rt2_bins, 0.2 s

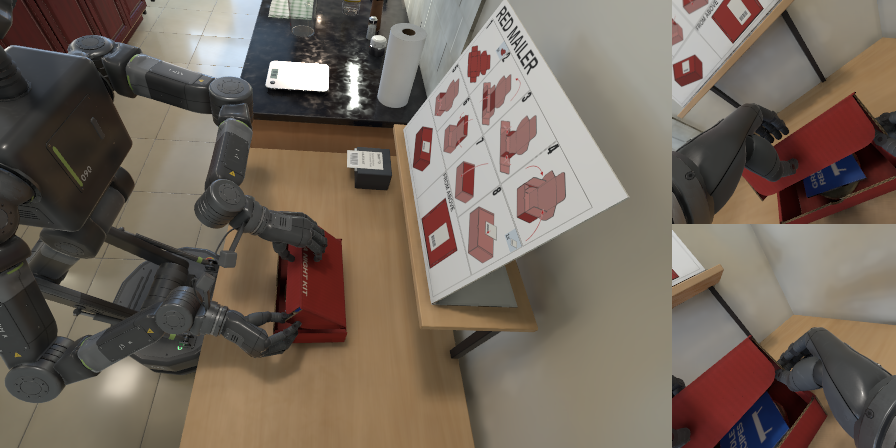R 548 -261 931, 76 51 -41, 58 -81 8, 0, tips 15 41 124, 19 57 126, 4 55 125, -12 57 121, -28 50 109. L 556 -132 987, 25 3 -97, -96 -10 -25, 41, tips 14 -18 124, 21 -74 125, 4 -74 125, -12 -74 122, -27 -76 109. Base. Camera 609 -492 1647, 1 57 -82, 99 9 7

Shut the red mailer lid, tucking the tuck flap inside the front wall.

0 128 128 128 128 128 128 255 128 128 128 128 128 128 128 128 128 128 128 128 128 128 128 128 128 127 128 128 128 149 128 128 128 128 128 128 128 128 128 128 128 128 128 128 128 128 128 128
